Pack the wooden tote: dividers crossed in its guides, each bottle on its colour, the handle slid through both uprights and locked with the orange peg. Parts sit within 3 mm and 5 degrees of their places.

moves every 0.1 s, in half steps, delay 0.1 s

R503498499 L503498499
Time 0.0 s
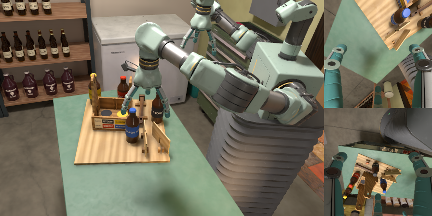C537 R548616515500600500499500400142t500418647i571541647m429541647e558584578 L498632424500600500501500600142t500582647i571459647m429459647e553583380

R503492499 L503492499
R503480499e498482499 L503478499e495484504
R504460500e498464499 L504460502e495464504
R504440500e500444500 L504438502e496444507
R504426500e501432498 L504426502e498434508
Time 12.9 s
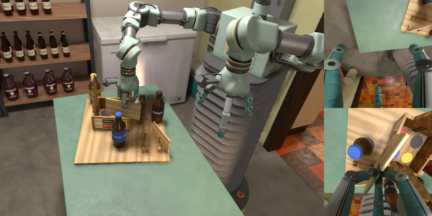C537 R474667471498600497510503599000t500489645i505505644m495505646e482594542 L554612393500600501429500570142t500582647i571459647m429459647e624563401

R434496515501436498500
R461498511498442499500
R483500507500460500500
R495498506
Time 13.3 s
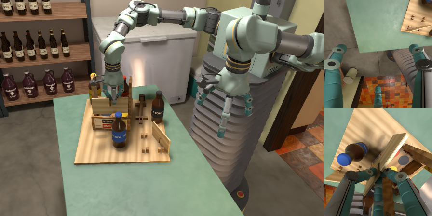C537 R462666474500600498477502597000t500489645i505505644m495505646e482593542 L554612393500600501429500570142t500582647i571459647m429459647e624563401

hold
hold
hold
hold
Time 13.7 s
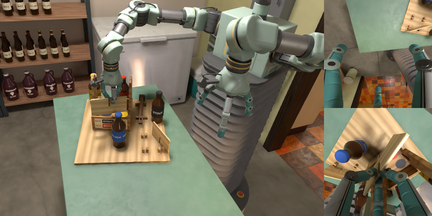C537 R461666474501600498467502594000t500489645i505505644m495505646e482593543 L554612393500600501429500570142t500582647i571459647m429459647e624563401

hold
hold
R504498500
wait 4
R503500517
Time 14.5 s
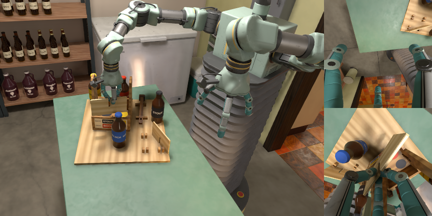C537 R461666474501600498467502594000t500489645i505505644m495505646e482593542 L554612393500600501429500570142t500582647i571459647m429459647e624563401

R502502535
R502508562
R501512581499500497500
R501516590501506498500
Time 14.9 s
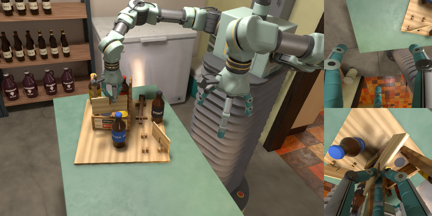C537 R461667479500600498467502594000t500489645i505505644m495505646e481593546 L554612393500600501429500570142t500582647i571459647m429459647e624563401

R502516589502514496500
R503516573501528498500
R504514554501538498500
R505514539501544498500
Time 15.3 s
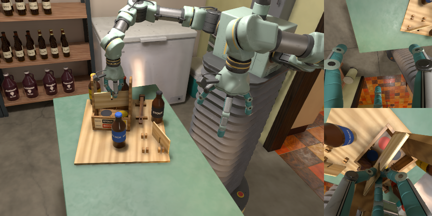C537 R461670492502600498475503597000t500489645i505505644m495505646e480594558 L554612393500600501429500570142t500582647i571459647m429459647e624563401

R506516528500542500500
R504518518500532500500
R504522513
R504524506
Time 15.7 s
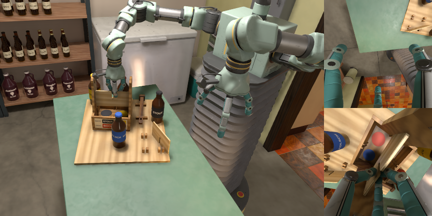C537 R461673496501600498495502600000t500489645i505505644m495505646e480596564 L554612393500600501429500570142t500582647i571459647m429459647e624563401

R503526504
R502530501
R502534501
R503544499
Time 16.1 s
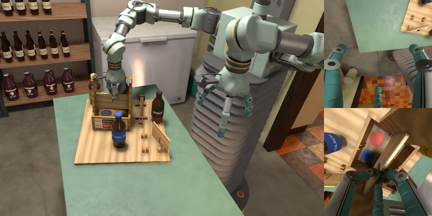C537 R461677496501600498497502600000t500489645i505505644m495505646e479599564 L554612393500600501429500570142t500582647i571459647m429459647e624563401

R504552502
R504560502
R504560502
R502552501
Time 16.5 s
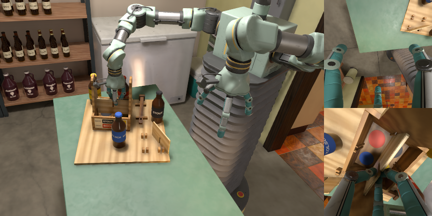C537 R461686496502600498497502600000t500489645i505505644m495505646e479603563 L554612393500600501429500570142t500582647i571459647m429459647e624563401

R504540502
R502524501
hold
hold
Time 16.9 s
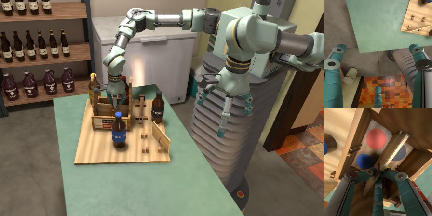C537 R461692496502600498497502600000t500489645i505505644m495505646e480607562 L554612393500600501429500570142t500582647i571459647m429459647e624563401

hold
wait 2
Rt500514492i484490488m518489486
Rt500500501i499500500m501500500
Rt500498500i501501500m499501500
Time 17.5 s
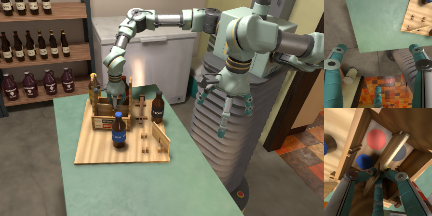C537 R461692496501600497497503600001t500489645i505505644m495505646e480608561 L554612393500600501429500570142t500582647i571459647m429459647e624563401

Rt500497500i502501500m498501500
Rt500497499i503501499m497501499
Rt500495500i505502501m493503500
Rt500494500i506502501m493503500
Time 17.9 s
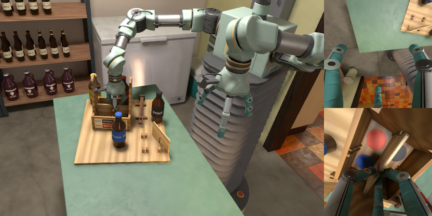C537 R461692496501600498497503600008t500485646i508507644m492507646e480608561 L554612393500600501429500570142t500582647i571459647m429459647e624564401

Rt500497501i506502502
Rt500500501i505501501m496501500 L504498502
Rm498500500
Ri502500501
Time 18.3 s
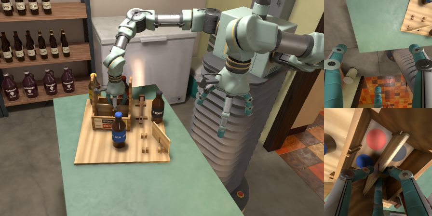C537 R461692496501600498497503600019t500481647i514509646m485509646e480608561 L554612393500600501429500570142t500582647i571459647m429459647e624563401

hold
hold
R505482503t500497500i503502500m497502500
R507466504
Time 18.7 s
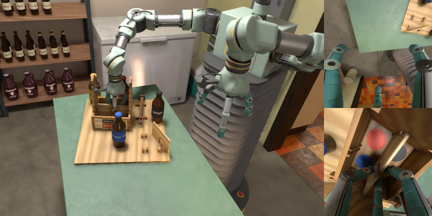C537 R461692496501600498497503600020t500482647i515509647m485509646e480608561 L554612393500600501429500570142t500582647i571459647m429459647e624564401

R506452501m497501500
R504446493500502500500
R495438470500508500500
R487428442498514499500
